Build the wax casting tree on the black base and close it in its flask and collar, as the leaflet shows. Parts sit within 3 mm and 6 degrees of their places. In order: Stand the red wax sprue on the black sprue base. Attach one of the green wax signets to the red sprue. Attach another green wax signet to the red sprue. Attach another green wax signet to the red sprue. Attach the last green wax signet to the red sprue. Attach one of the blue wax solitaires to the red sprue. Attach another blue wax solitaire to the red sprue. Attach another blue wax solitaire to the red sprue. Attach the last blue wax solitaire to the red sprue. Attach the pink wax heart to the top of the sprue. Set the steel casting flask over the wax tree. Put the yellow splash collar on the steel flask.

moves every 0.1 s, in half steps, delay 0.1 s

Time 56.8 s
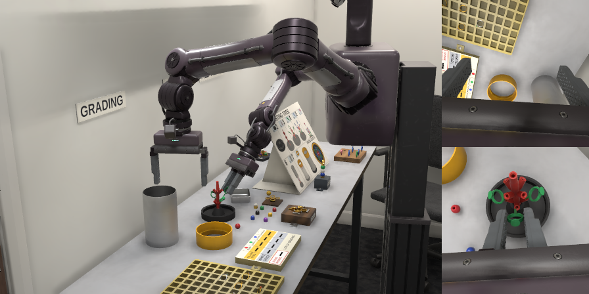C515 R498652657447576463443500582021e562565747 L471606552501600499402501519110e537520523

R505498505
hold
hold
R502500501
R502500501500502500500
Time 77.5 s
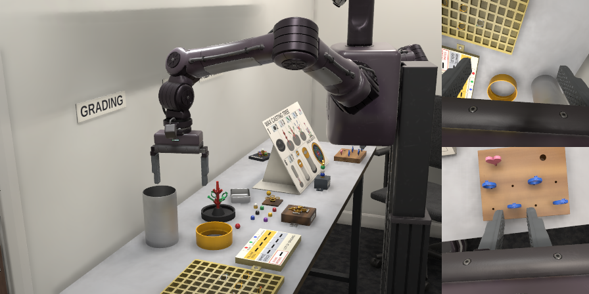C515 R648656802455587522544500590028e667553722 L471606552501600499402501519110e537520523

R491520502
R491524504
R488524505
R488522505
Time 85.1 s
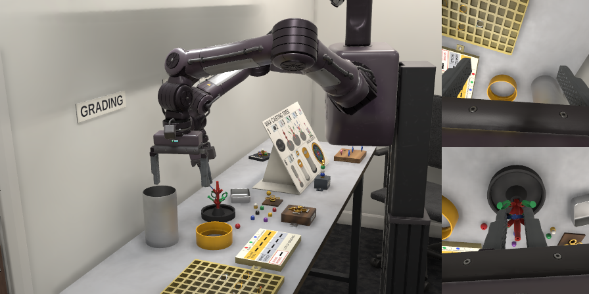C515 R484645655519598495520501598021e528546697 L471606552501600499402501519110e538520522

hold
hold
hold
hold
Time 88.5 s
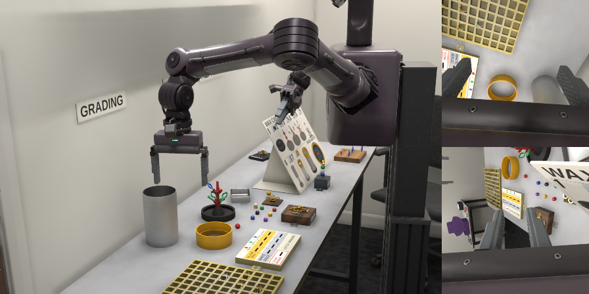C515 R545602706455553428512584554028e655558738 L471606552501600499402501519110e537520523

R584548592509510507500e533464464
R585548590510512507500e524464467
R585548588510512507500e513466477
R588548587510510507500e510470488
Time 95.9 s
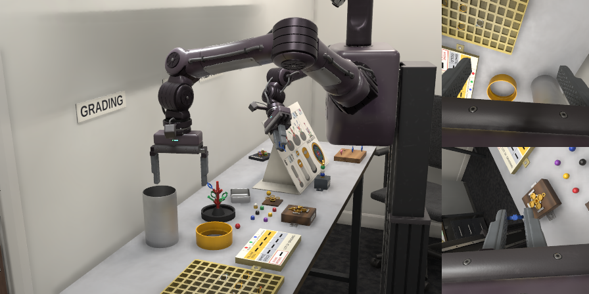C515 R543617667507566425454569556021e601555760 L471606552501600499402501519110e537520523

R417508425528462520500e312472437
R416514429531462521500
R418520437536462520500
R416526445540462522500
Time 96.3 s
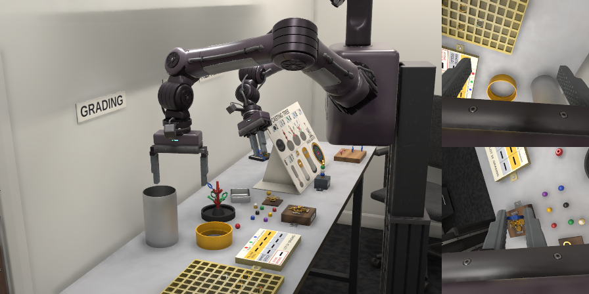C515 R527618652516579441433552552021e560549747 L471606552501600499402501519110e537520523

R413534455543462523500
R412540465546462521500
R414552482546464519500
R419560498547466517500
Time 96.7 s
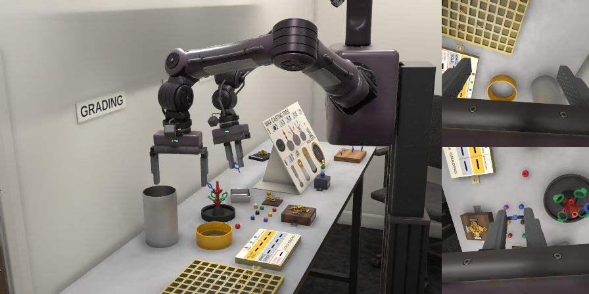C515 R504626640515597479411522539021e535539714 L471606552501600499402501519110e538520522

R437558516542470514500
R459552528532478511500
R481540530521488508500
R497528526510494503500
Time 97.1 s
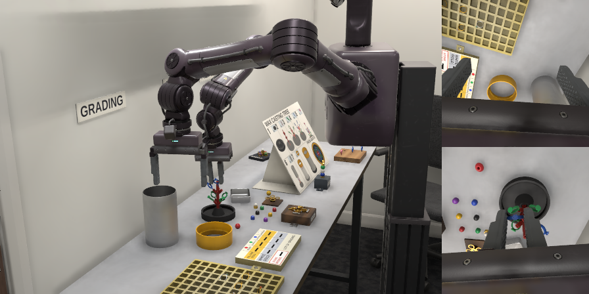C515 R491637640507599510403504523021e528539687 L471606551501600500402501519110e538520522

R504514516504498501500
hold
R504498501
hold
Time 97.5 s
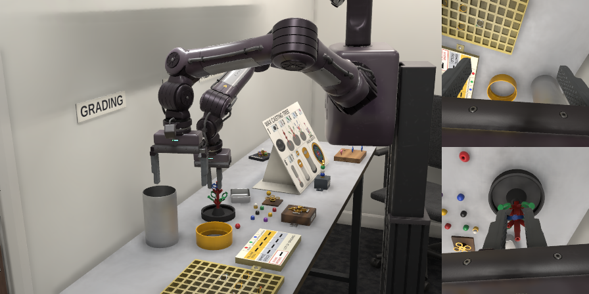C515 R489643644504598517402501520021e528541685 L471606552501600499402501519110e538520523

hold
hold
R505498505
R505498505
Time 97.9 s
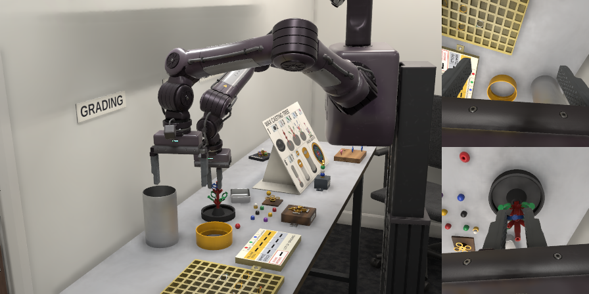C515 R489643644504598517402500520021e528541685 L471606552501600500402501519110e538520522

hold
hold
R505502504501498502500
R505506505501496502500
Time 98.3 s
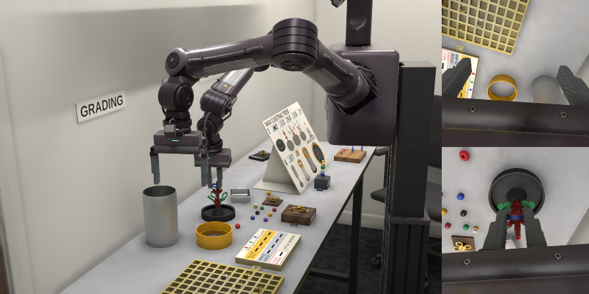C515 R489642645504598517402500520021e528541685 L471606552501600499402501519110e538520523

R504506507501498502500
R504506509
R504508509
R504508509
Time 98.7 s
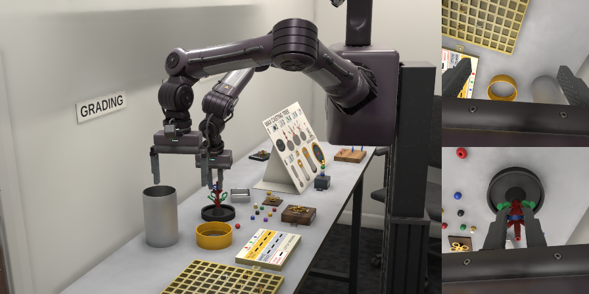C515 R490644646502598518402499518021e528541686 L471606552501600499402501519110e538520523

R506508510
R506506508500498500507
R505502505
hold
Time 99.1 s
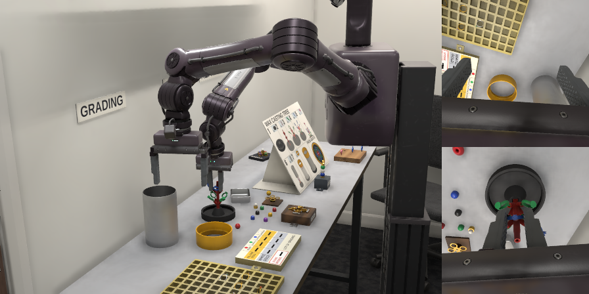C515 R490646647502598518402499518021e528542687 L471606552501600499402501519110e538520523

hold
hold
hold
R502482499
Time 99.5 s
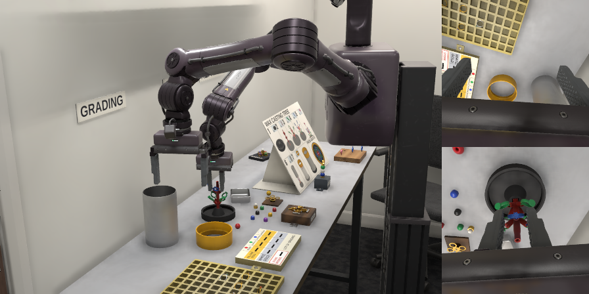C515 R490646647502598518402499517028e528542687 L471606552501600499402501519110e538520523

R504462495498502501500
R510444493489508501500
R523432494477514500500e514462560
R539418503466522497500
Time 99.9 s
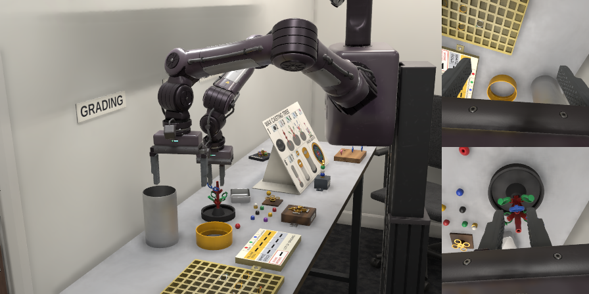C515 R491639646502599515402499520028e529538690 L471606551501600500402501519110e538520522

R555408511457530496500
R564408524454534495500
R569414536454536493500
R573428550457538492500
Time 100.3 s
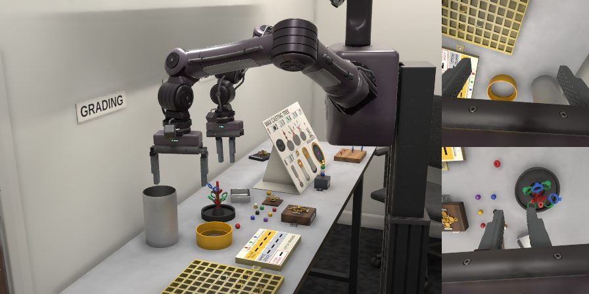C515 R499622647503599489407507536028e539532719 L471606552501600500402501519110e538520523

R574440560459540491500
R574456571463538490500
R571468578467538491500
R573480587469540491500
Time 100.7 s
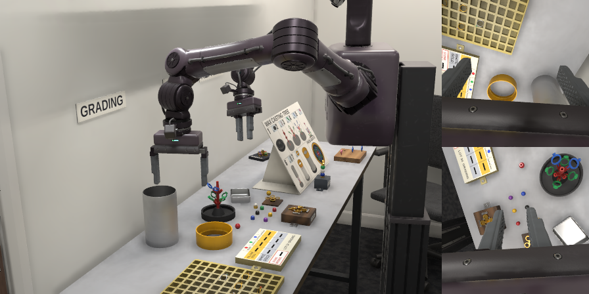C515 R516606661500589455424529558028e566540749 L471606552501600500402501519110e538520522

R573490593473540492500
R570498599477540493500
R567506600481540495500
R567514600485538496500e666548464
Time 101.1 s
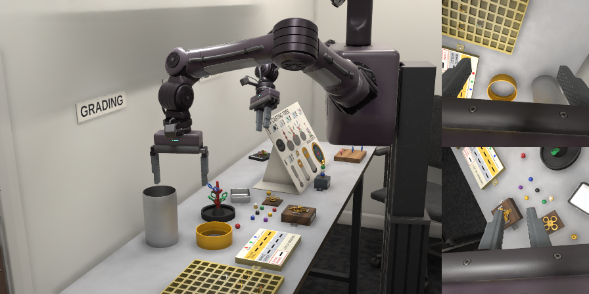C515 R530603678489579440443544569028e608551759 L471606552501600499402501519110e537520523

R567518600488538497500e651546443
R567522602490538497500e632538431
R569526603492538498500e615516424
R571530603496536499500e598486426
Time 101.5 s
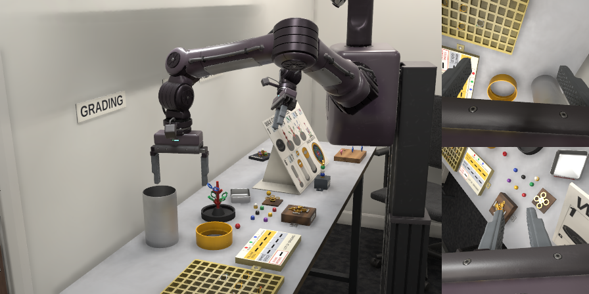C515 R546607703470572438469554578028e643561747 L471606552501600499402501519110e537520523

R570532605498534499500
R571532603500532500500
R573534604501530498500e539460451
R575536602503528497500
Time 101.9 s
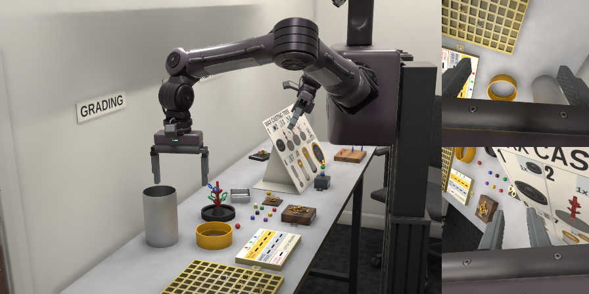C515 R561614726454570446490556582028e661558731 L471606552501600499402501519110e537520523

R576536600504526495500
R576536600506524493500
R578538599507520491500e498482501
R581540598508518486500e488484513
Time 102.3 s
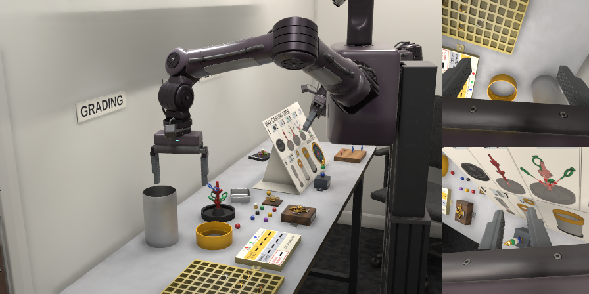C515 R578622749446573458509554584028e666550725 L471606552501600499402501519110e537519523

R583540596511516482500e489482518
R585542595514514481500e479480523
R585542595515512477500e472480532
R586542593516508473500e469480537
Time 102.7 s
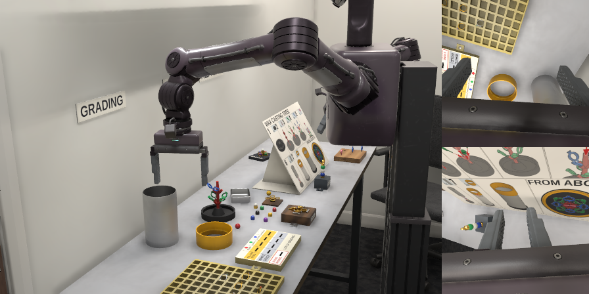C515 R594630768450581468523548585028e663546728 L471606552501600499402501519110e537520523

R588542591516506471500e464486540
R591542590517506468500e459494542
R592544588518506466500e459496541
R592546588520504466500e455504541
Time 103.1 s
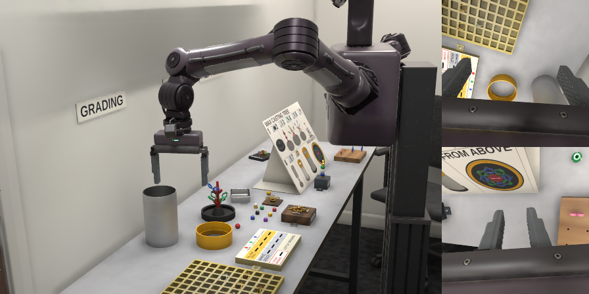C515 R616640792469593482538529588028e655543737 L471606552501600499402501519110e537520523

R590546586520502466500e453514541
R581544573517500469500e459520536
R567542558515500475500
R540538536511500484500
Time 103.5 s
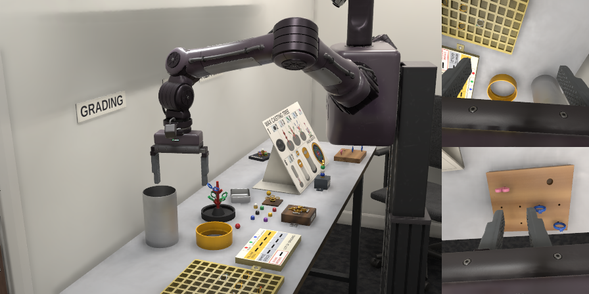C515 R636650810492600495544507589028e645545746 L471606552501600499402501519110e537520523

R515532513
R500518500503500497500
R499506498
R499500498500500500500
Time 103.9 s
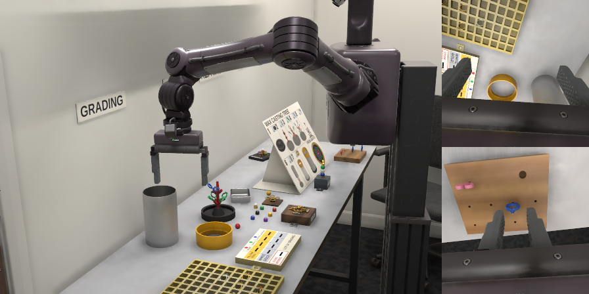C515 R642657815500600500545500590028e641549749 L471606552501600499402501519110e537520523

hold
hold
hold
hold
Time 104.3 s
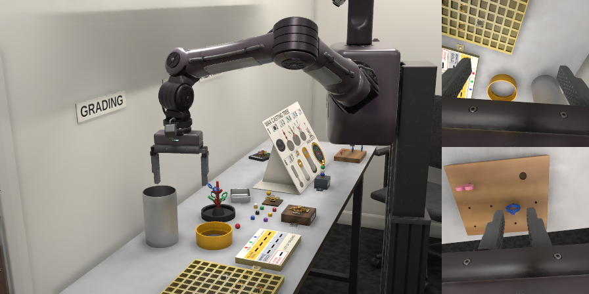C515 R641657815500600500545500590028e641549749 L471606552501600499402501519110e537520523

R501498496
R500498494
R500498494
hold
hold
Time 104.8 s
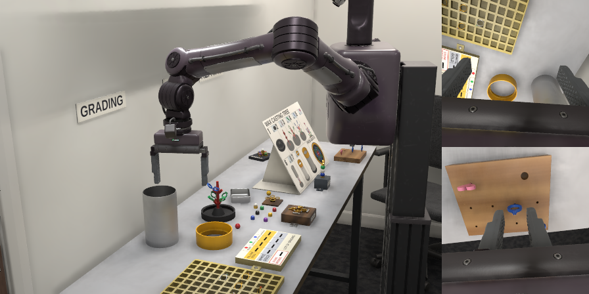C515 R641657814500600500545500590028e641549749 L471606552501600499402501519110e537520523

R501512498
R501524498
R501528498
R501526498
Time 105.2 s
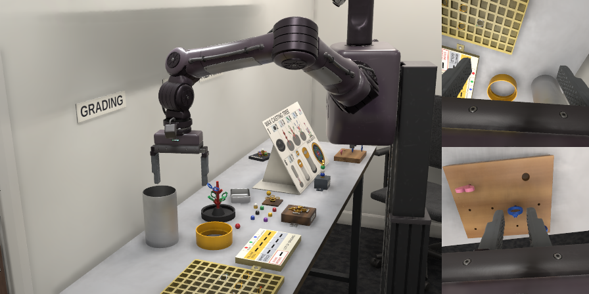C515 R641660814500600500544500590028e640550749 L471606552501600499402501519110e537520523

R501514498
hold
R503498497
R503498497500500500492
